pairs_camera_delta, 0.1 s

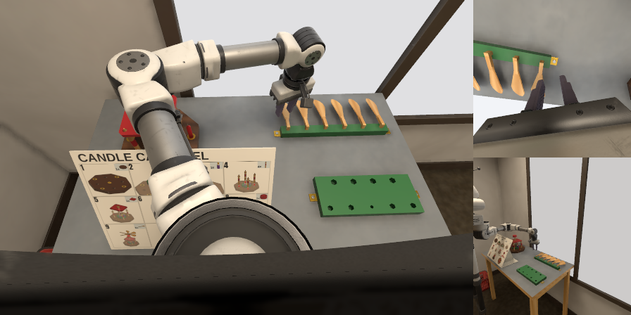R 149 -148 710, -3 44 90, -90 38 -22, 30. Base. Head -2 60. Camera 658, 0 -50 -87

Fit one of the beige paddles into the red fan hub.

position x=+0 y=+0 z=+0 | base forward=+7 left=-33 turn_left=+0.0
